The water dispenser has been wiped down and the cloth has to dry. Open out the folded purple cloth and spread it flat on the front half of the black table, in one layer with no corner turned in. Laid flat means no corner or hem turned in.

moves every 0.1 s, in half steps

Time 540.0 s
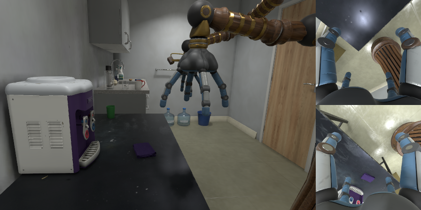C512 R545541544500600500509500400195t500390679i609500679m500609679r391500679e641433562 L531531404500600500491500600195t500610679i610500679m500390679r390500679e635466417

R503498499 L503498497
Ri503500499r497500499
Ri513500494r487500494
Ri523500489r477500489
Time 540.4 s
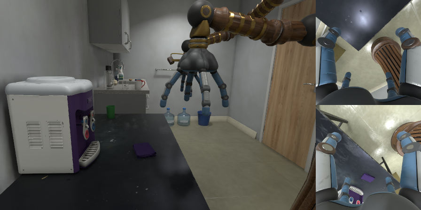C512 R545541544500600500509500400195t500390679i616500676m500609679r384500676e641433562 L531531404500600500491500600195t500610679i610500679m500390679r390500679e635466417

Ri526500486r474500486
Ri522500486r478500486
R502496496i515500488r485500488
Ri509500492r491500492
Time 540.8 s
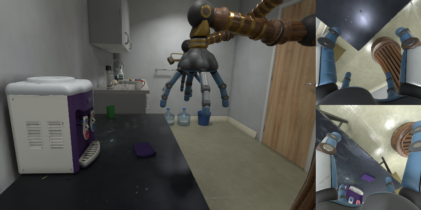C512 R545541544500600500509500400195t500390679i642500661m500609679r358500661e641433562 L531531404500600500491500600195t500610679i610500679m500390679r390500679e635466417

hold
R503498499
Li503500499r497500499
Li513500495r487500495
R503498497 Li523500489r477500489
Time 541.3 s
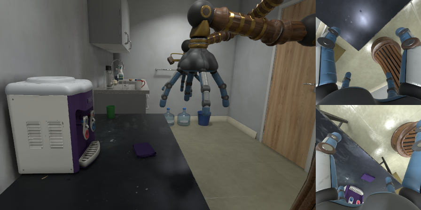C512 R545541544500600500509500400195t500390679i645500658m500609679r355500658e641433562 L531531404500600500491500600195t500610679i614500678m500390679r386500678e635466417

Li529500483r471500483
Li523500484r477500484
Li514500489r486500489
Li507500494r493500494
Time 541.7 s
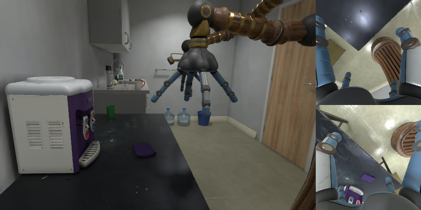C512 R545541544500600500509500400195t500390679i645500658m500609679r355500658e641433562 L531531404500600500491500600195t500610679i642500660m500390679r357500660e635466417

hold
Rt500501500 Lt500499500m500501500
R491496485t500506500m500494500 L499498493500504500500t500494500m500506500
R474494464500498500500t500512500m500489500 L497500483500508500500t500489500m500512500
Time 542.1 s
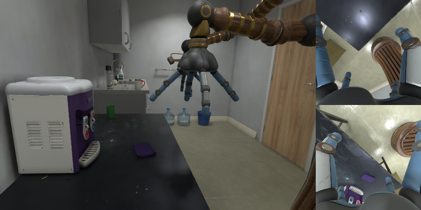C512 R545541543500600500509500400195t500392679i645500658m500608679r355500658e641433562 L531531404500600500492500600195t500608679i646500658m500392679r354500658e634467417

R454494442500494500500t500512500m500489500 L494500473500510500500t500489500m500512500
R440494424502494501500t500509500m500489500 L492500470502512501500t500491500m500511500
R434492418502494501500t500506500m500489500 L491500467502514501500t500494500m500511500
R433492415500494500500t500504500m500489500 L490500463500516500500t500495500m500511500
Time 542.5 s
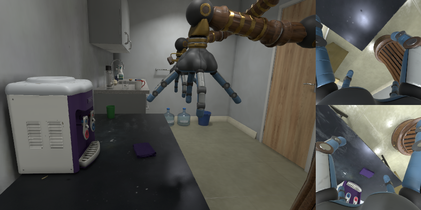C512 R532540528500600500513500401168t500406679i645500658m500593679r355500658e626436558 L529531398500600500501500600168t500595679i646500658m500407679r354500658e632469414

R433492415500494500500t500505500m500489500e414506468 L489498460500518500500t500495500m500511500
R434492418499492502500t500507500m500489500e413504465 L489500460500520500500t500493500m500511500
R434490418499492502500t500508500m500489500 L488500459500520500500t500492500m500511500
R435492416499494502500t500508500m500489500 L489500460500518500500t500492500m500511500
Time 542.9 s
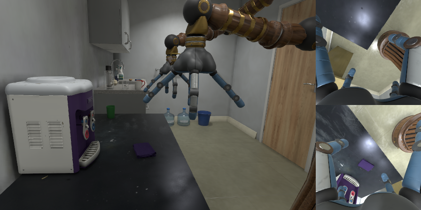C512 R516539510501600500519500402147t500414679i645500658m500580679r355500658e607437551 L526531389500600500517500599146t500587679i646500658m500421679r354500658e628471409

R434492418501494503500t500508500m500489500 L490498458500518500500t500492500m500512500
R434492418501494503500t500508500m500489500 L489500457502518501500t500492500m500512500
R432492417499494502500t500508500m500488500e417498441 L488500459501518503500t500492500m500512500
R435492416500494500500t500508500m500488500 L489500460499518502500t500492500m500512500
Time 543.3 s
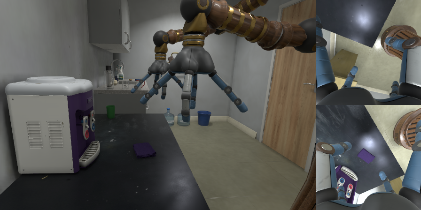C512 R501538492501600500523500403124t500423679i645500658m500567679r355500658e589438539 L522531380500600500531500595123t500577679i646500658m500434679r354500658e624473404

R435490416501492503500t500508500m500488500 L489500460500518500500t500492500m500512500
R434492418501492503500t500510500m500487500 L489500457500518500500t500490500m500512500
R434492418499494502500t500511500m500487500 L489498460500518500500t500489500m500513500
R435492416499494502500t500512500m500487500 L489498460500518500500t500488500m500513500
